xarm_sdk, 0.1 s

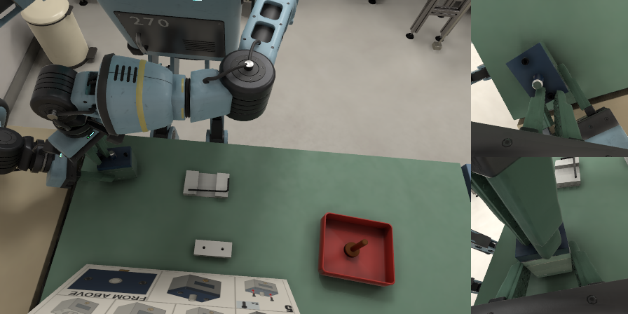R 451 -106 31, -19 80 -57, 97 23 0, 48. L 451 -110 86, 1 1 -100, 85 -52 1, 13. Base. Camera 768 176 740, -46 1 -89, -7 100 5
right.set_servo_cartesian([451.2, -106.3, 31.2, 179.9, -55.0, 103.6])
right.set_gripper_position(370)
left.set_servo_cartesian([450.9, -109.6, 85.6, 179.7, -1.1, 58.7])
left.set_gripper_position(103)
base.move(0.0, 0.0, 0.0)

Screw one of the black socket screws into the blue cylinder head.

right.set_servo_cartesian([451.1, -106.3, 31.3, 179.5, -55.0, 103.9])
right.set_gripper_position(293)
left.set_servo_cartesian([451.1, -110.0, 85.7, 179.2, -0.9, 78.8])
